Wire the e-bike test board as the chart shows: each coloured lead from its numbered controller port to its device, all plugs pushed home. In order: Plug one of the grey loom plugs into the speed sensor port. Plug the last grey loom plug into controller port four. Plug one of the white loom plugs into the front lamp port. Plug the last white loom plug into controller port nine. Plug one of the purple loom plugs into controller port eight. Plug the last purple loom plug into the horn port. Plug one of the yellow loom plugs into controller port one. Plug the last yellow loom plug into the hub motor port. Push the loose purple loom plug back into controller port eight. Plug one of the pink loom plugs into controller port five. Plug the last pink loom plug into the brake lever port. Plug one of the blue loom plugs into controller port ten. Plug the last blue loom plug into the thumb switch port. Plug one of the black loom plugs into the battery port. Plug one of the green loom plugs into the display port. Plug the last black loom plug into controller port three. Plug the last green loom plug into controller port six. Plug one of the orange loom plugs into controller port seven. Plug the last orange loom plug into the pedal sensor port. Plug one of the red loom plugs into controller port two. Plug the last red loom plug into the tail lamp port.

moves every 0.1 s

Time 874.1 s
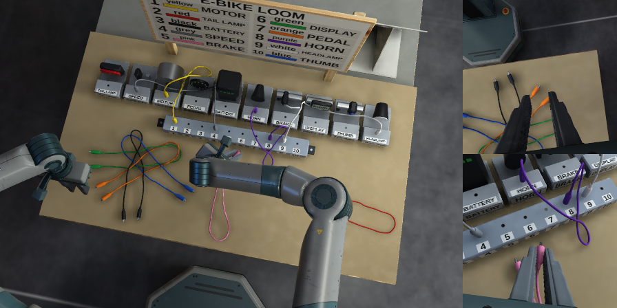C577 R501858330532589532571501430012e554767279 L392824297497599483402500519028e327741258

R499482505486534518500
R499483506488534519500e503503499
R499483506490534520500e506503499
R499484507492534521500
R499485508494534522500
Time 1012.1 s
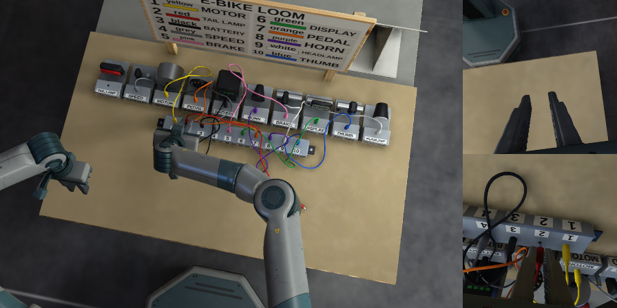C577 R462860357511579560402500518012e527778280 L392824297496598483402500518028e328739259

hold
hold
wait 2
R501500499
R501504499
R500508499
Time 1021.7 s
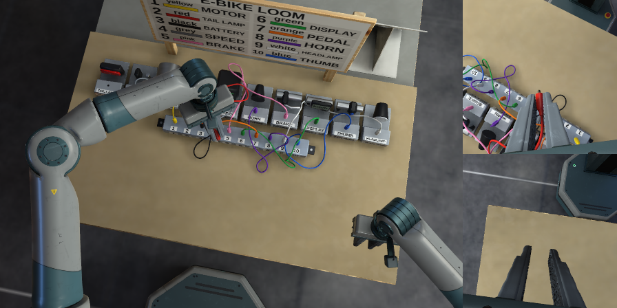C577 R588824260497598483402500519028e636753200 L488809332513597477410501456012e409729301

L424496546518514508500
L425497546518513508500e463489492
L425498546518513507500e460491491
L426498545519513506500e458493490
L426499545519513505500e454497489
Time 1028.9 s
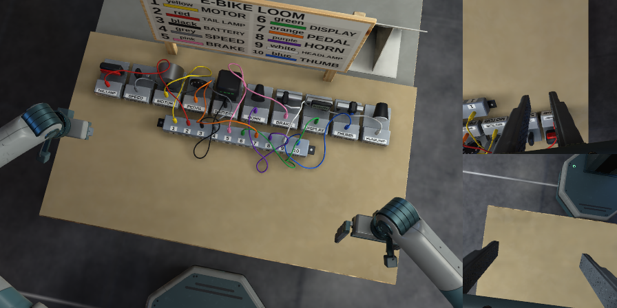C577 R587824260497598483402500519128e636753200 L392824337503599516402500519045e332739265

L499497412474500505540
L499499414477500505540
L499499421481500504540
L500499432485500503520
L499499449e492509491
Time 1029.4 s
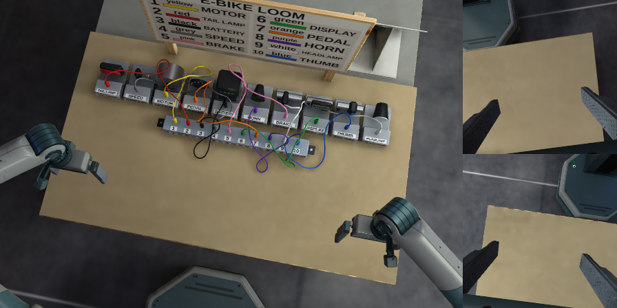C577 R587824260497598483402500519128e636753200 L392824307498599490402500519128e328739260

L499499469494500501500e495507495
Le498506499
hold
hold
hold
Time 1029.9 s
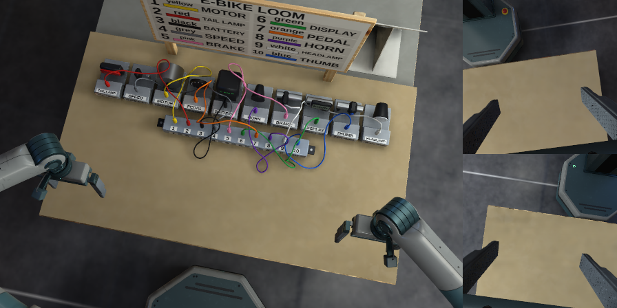C577 R587824260497598483402500519128e636753200 L392824297497599483402500519128e327741258

hold
hold
hold
R501499499
hold
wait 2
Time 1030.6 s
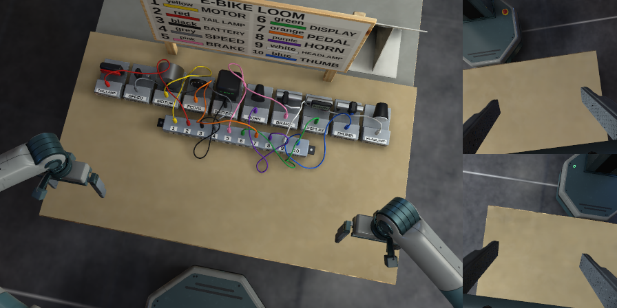C577 R588824260497598483402500519128e636753200 L392824297497598483402500519128e327741258

hold
hold
hold
hold
hold
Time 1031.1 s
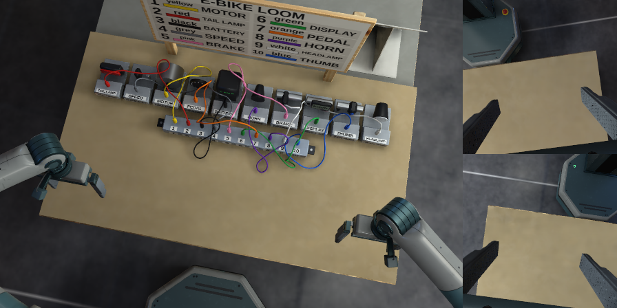C577 R588824260497598483402500519128e636753200 L392824297497598483402500519128e327741258

done
